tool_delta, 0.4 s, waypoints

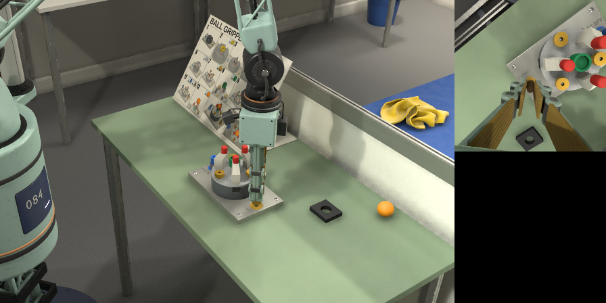R 81 867 1152, 0 100 0, 17 0 99, 16. Base. Camera 1693, 1 55 84, 100 -1 0

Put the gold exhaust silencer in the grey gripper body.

R500500508500500500484 B500500500
